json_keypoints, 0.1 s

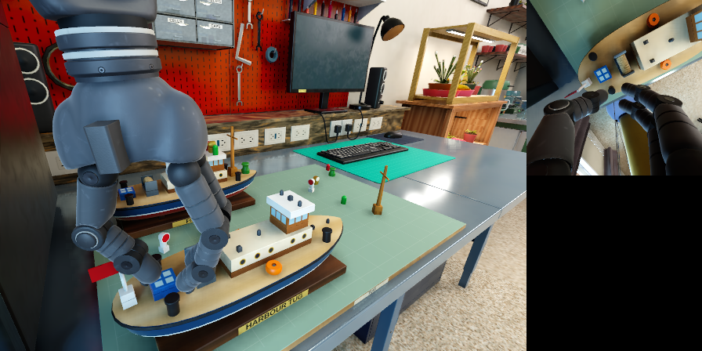R 526 58 995, 2 -10 -100, -41 -91 8, 19, tips 0 -22 176, 15 21 178, -15 19 177. Camera 300 76 1174, 82 -44 -36, -47 -88 3
{"arm": {"points": [524.3, 69.6, 1114.0, 534.2, 75.9, 993.0, 518.3, 40.1, 996.2], "thumb": [0.0, -21.9, 176.0], "index": [15.2, 20.9, 178.1], "middle": [-15.2, 18.8, 177.4]}}

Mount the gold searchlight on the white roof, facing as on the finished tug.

{"arm": {"points": [556.4, 39.9, 1138.8, 565.7, 46.5, 1017.6, 547.5, 9.6, 1021.2], "thumb": [0.0, -22.8, 176.0], "index": [15.2, 21.5, 178.1], "middle": [-15.2, 20.1, 177.7]}}
